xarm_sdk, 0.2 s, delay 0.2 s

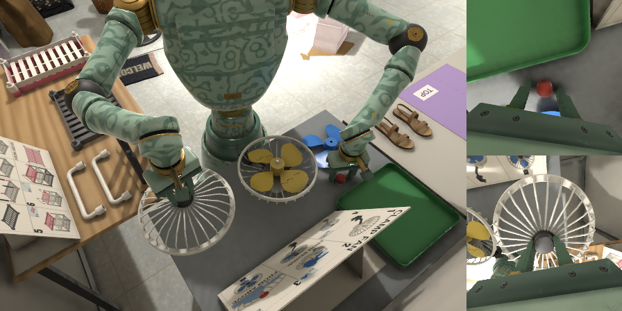R 563 -168 248, 0 0 -100, 50 -87 0, 36. L 441 302 16, -1 0 -100, -3 -100 0, 49. Base. Camera 948 -54 875, -61 3 -79, 13 99 -7
right.set_servo_cartesian([562.8, -168.1, 247.8, 179.8, -0.1, 30.1])
right.set_gripper_position(278)
left.set_servo_cartesian([440.5, 302.4, 15.5, -180.0, 0.5, -2.0])
left.set_gripper_position(381)
base.move(0.0, 0.0, 0.0)

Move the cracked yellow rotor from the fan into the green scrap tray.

right.set_servo_cartesian([562.7, -168.0, 248.0, 179.8, -0.1, 30.1])
right.set_gripper_position(204)
left.set_servo_cartesian([441.0, 302.1, 25.6, -180.1, 0.4, -1.9])
base.move(-0.1, 0.1, 0.0)
